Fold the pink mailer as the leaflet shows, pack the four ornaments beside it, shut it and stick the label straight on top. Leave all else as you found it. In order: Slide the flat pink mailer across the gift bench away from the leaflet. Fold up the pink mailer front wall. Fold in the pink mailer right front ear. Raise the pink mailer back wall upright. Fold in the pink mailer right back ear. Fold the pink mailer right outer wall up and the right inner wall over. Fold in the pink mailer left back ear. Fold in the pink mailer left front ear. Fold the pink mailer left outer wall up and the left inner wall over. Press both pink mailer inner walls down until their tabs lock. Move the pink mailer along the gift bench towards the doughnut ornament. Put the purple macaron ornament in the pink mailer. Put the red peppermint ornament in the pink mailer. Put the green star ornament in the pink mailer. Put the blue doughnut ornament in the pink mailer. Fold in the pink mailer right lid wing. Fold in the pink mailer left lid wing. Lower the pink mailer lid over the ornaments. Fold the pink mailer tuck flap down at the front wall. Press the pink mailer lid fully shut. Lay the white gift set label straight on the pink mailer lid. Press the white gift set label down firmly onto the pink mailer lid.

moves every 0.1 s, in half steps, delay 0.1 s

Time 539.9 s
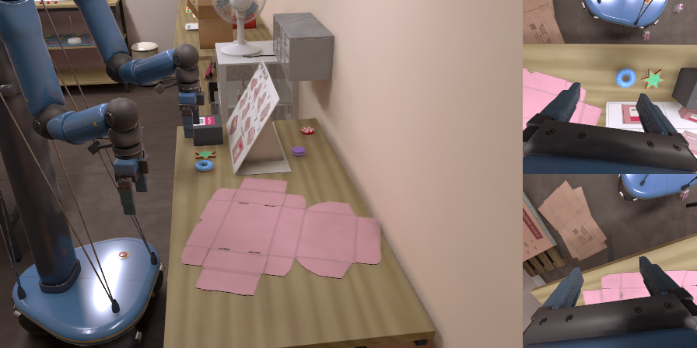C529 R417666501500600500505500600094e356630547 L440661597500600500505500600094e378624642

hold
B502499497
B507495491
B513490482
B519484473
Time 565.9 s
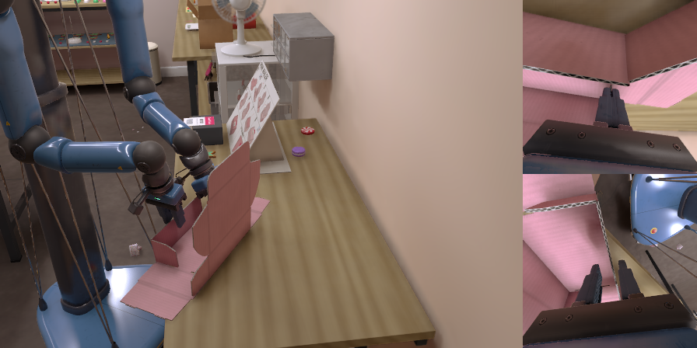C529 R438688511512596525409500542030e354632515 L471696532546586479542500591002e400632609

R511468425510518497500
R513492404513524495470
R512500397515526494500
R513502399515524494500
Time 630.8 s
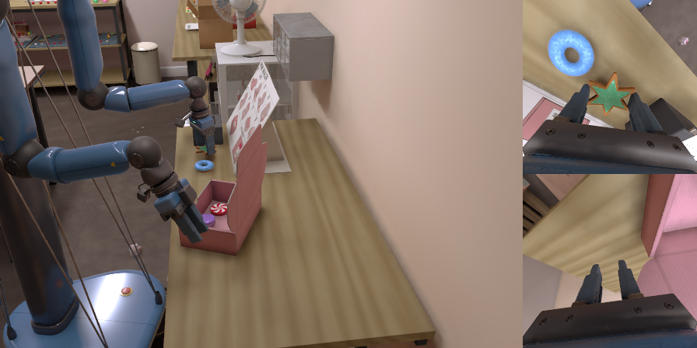C529 R459674477548587487527500596030e354635502 L445694630508600505444500583064e363635609

L514464404500528500500
L516466403500530500500
L516468403500528500500
L517468401498528500500
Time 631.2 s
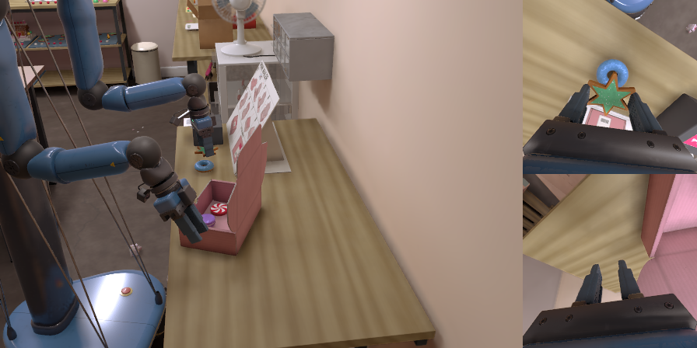C529 R459674477548587487527500596030e354635502 L448686612509599504460500592064e363635610

L515466401498530500500
L515466401498530500500
L515470399498528500500
L517474401498528500500
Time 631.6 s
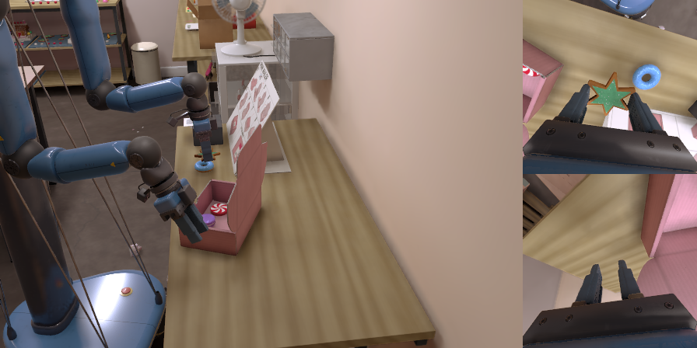C529 R459674477548587487527500596030e354635502 L452679587510599502484500599064e370635609

L517482399500530500500
L516488397500530500500
L516494397498528500500
L517500399498528500500
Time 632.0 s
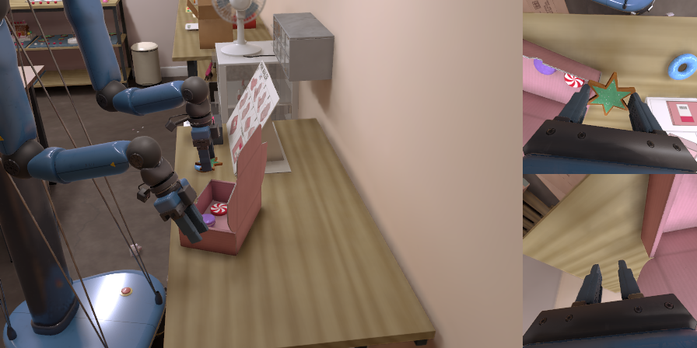C529 R459674477548587487527500596030e354635502 L455675565510599500506499600064e379634603

L515502399498528500500
L515502399498528498500
L517502399498528498500
L517502399500528500500
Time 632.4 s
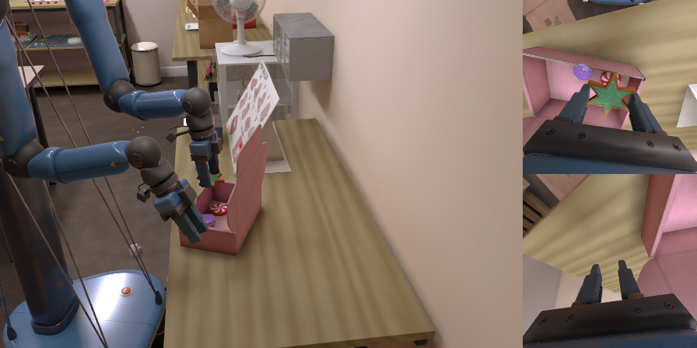C529 R459674477548587487527500596030e354635502 L459676542510599497527500596064e389630593

L514504397500528500500
L515510401498528500500
L512536424498522500500
L508564449498514500500
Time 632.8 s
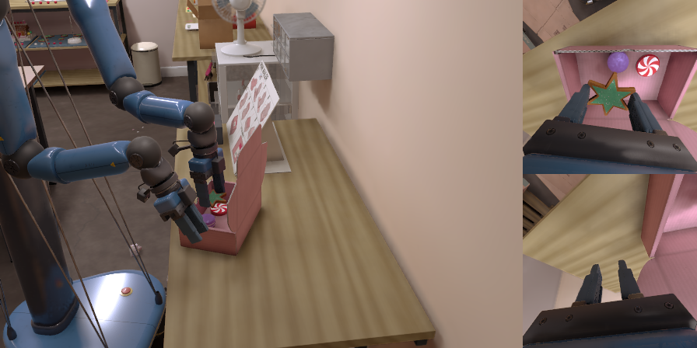C529 R459674477548587487527500596030e354635502 L463678520509600495547500588064e398623579

L504588477
L501594494498502498500
L500576502
L501550504500500498509
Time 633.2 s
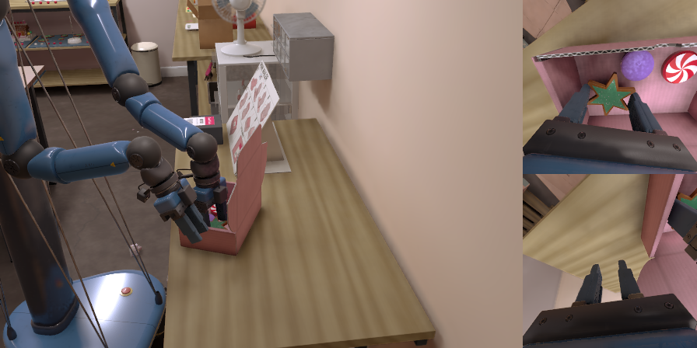C529 R459674477548587487527500596030e354635502 L463695515508600495551500586064e403619573

L501526504
hold
hold
hold
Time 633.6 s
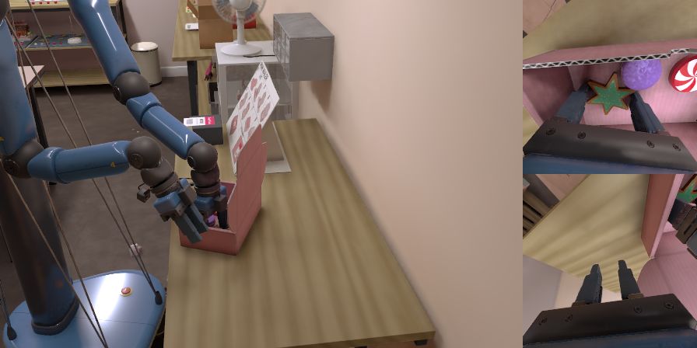C529 R459674477548587487527500596030e354635502 L463702516509599495551500586073e404618572

hold
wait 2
L500454500
L498408502
L497396515
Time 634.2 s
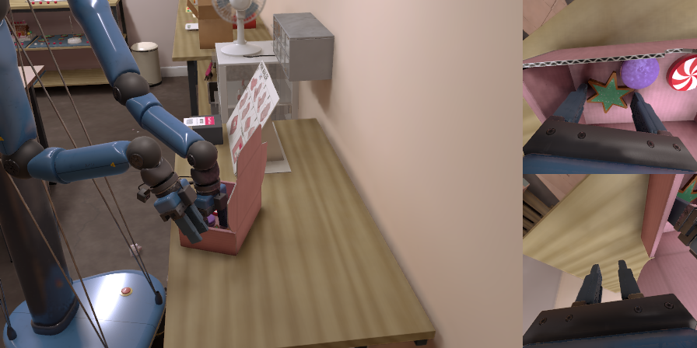C529 R459674476548587487527500596030e354635502 L463698516509599495551500586073e403619573

L492408532500500500513
L486438564500502500500
R500498500 L481472591500504498500
L480496604498504498500
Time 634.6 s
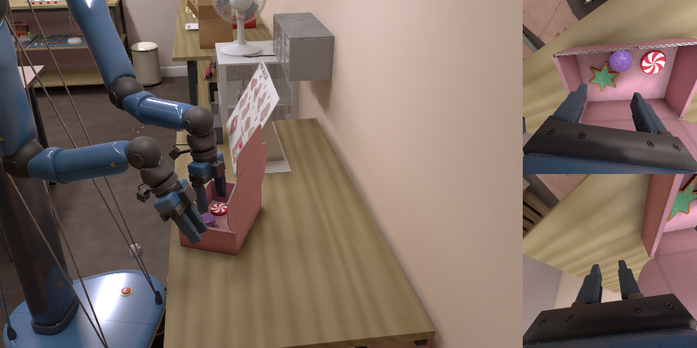C529 R459674476548587487527500596030e354635502 L462679523510599494551500586077e397624581

L478508608498504498500
L480514606500504498500
L480518604500504498500
L480518604500504498500
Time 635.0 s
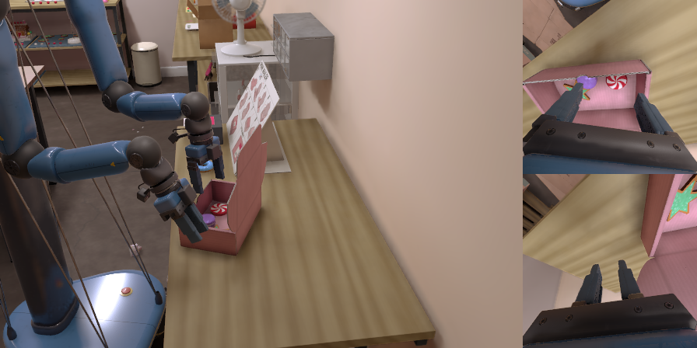C529 R459673477548587487527500596030e354635502 L457679546511599492554501584086e386632596

L480518604499504496500
L479518602
L477518602500502498500
L480518604500504498500
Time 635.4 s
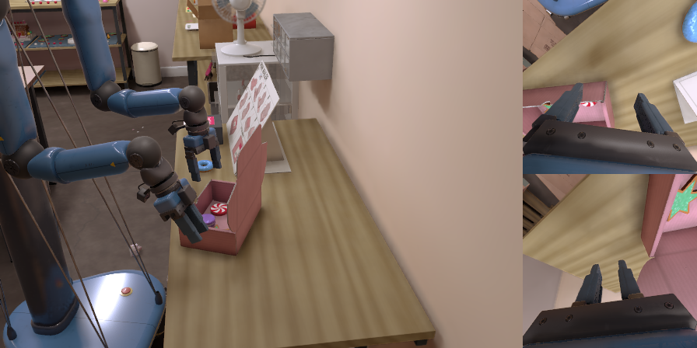C529 R459674477548587487527500596030e354635502 L453684569513599490556501583086e372635607

L480518604499504496500
L479518602499504496500
L480518604500504498500
L479518602500504498500
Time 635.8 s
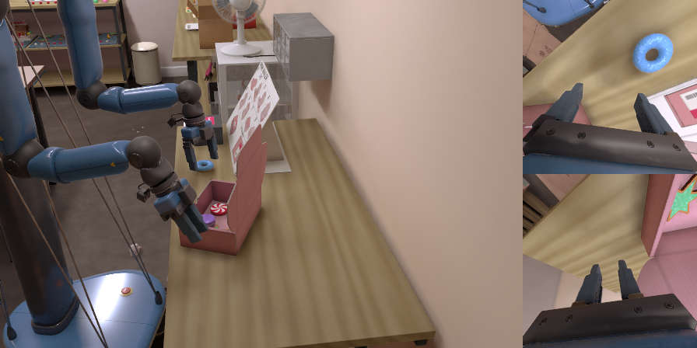C529 R459674477548587487527500596030e354635502 L449687589515598488559501581086e360635611

L482516595
L489510559502502498500
hold
L500500502
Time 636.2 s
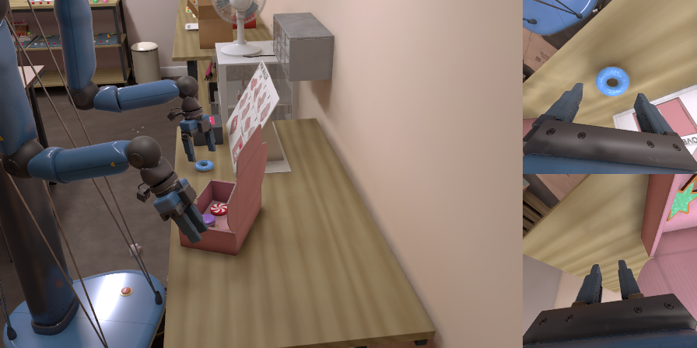C529 R459673477548587487527500596030e354635502 L444690610516598486561501579086e355635608

hold
L502504500500500500497
L502522500
L504540497
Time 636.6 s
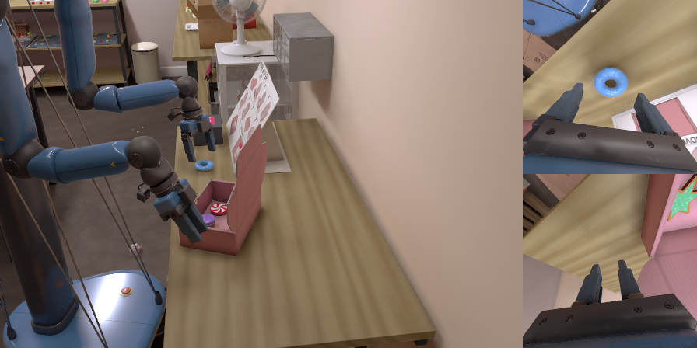C529 R459674476548587487527500596030e354635502 L444691611516598487561500579086e356635608

L504548497
L504546497500498500497
L504526497
L502506500500500500497
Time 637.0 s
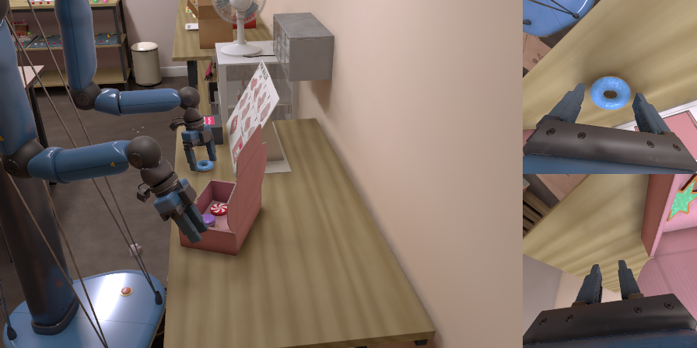C529 R459674477548587487527500596030e354635502 L445700611516598487561501579081e357635609

L500500500
L500500500500500500497
hold
L500498500500500500497
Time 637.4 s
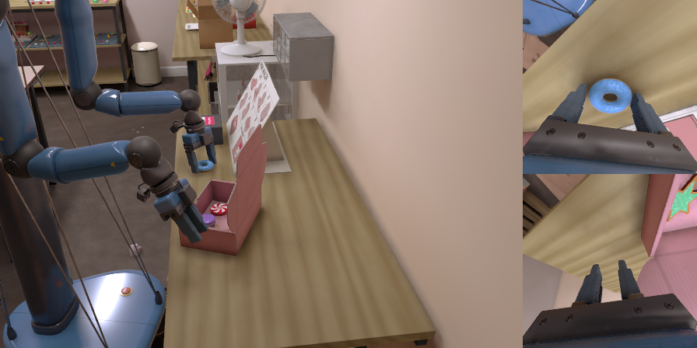C529 R459674477548587487527500596030e354635502 L445702610516598487561501579075e357635609

hold
L498500500500500500497
hold
L500500500500500500497
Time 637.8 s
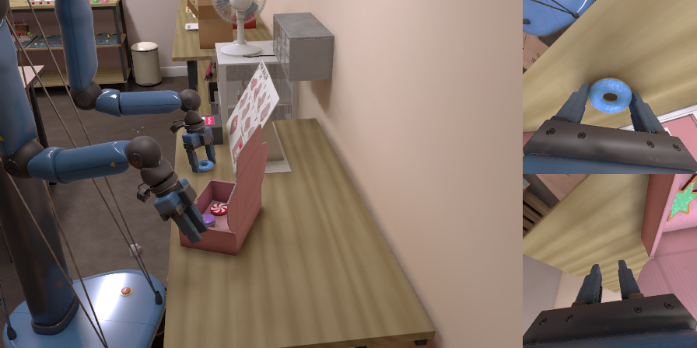C529 R459674477548587487527500596030e354635502 L445702610516598487561501579069e357635609

hold
L500498500500500500497
hold
L500500500
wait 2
R502488500511510504526 L507460484
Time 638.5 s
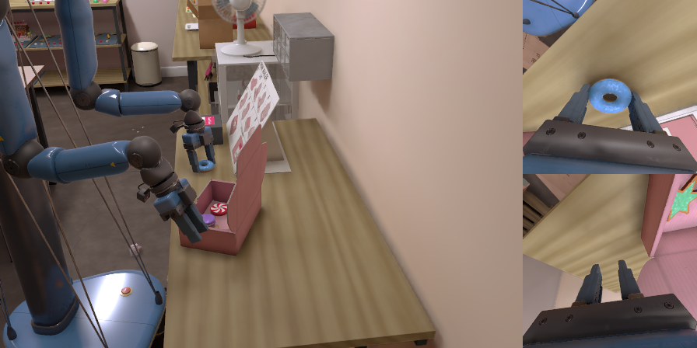C529 R459674477548587487527500596030e354635502 L445702610516598487561501579065e357635609

R504478499522522508500 L517426464
R506474499526526509500 L528436437500496500500
R504474499526526509500 L538460415
R506474499526526509500 L542468404500496500500
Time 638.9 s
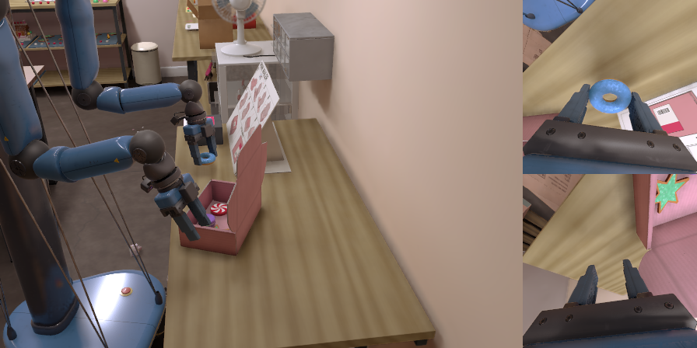C529 R460670477543590493539489591051e360635501 L449691603516598487560500580065e359635610

R506474499526524509500 L542470404500494500500
R504476499526524509500 L544470404
R504476499526526509500 L543470406498496500500
R506478499526526509500 L542470404498496500500
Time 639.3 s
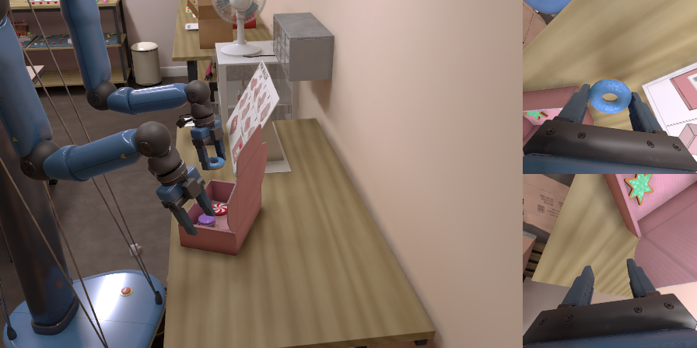C529 R461665476537593502555476580056e368634498 L457685584517598489557500582065e372635608

R508480498524526510500 L543470406498496500500
R508484498524526510500 L543470406500496500500
R510486498526524509500 L544472404500494500500
R512490498526524507500 L544480404
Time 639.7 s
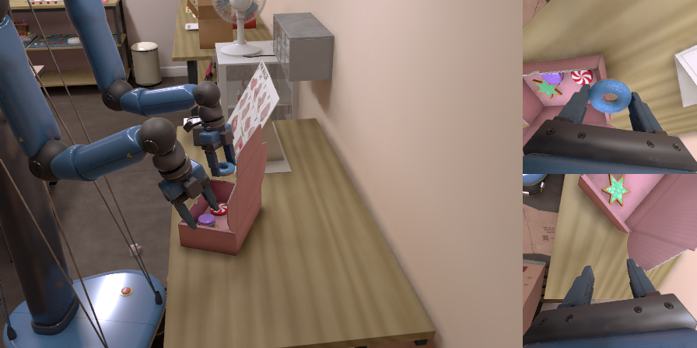C529 R463660476531594515574466559056e374632494 L468678560517598489554500584065e386632600

R511492496526526507500 L541494408498496498500
R512494498526526509500 L534530422498496498500
R514496497526526509500 L524566444
R514500497526526509500 L511590473
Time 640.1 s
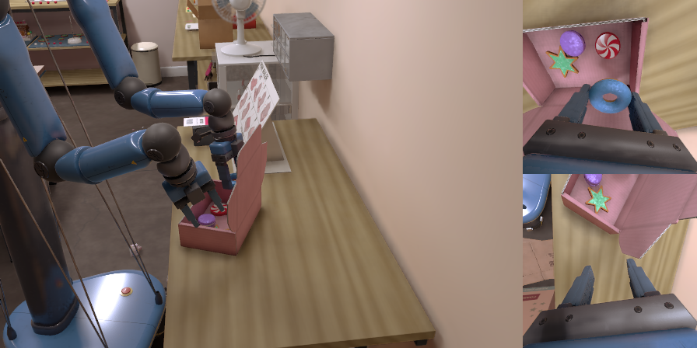C529 R465658475530591528585462535056e379630491 L477678540518598489551500586065e399626589

R516502497526524509500 L503598495
R516504499526524507500 L498582502
R516506499524526508500 L498556502500500500509
R518508497524526510500 L498528502
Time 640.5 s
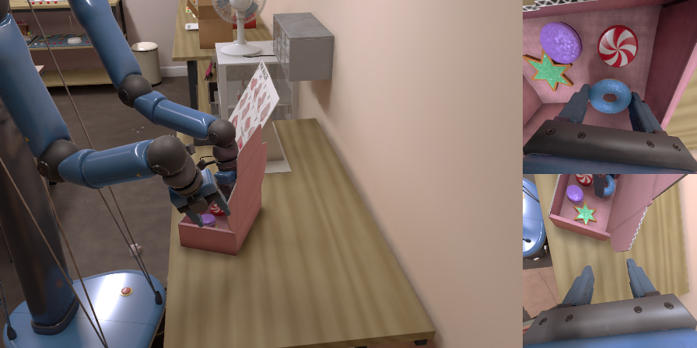C529 R469659475530586541592463510056e383629487 L479697537517598489551500586065e403624586

R518510497526526509500 L498508502
R520512496526526507500
R520512496526526507500
R518512497526524507500
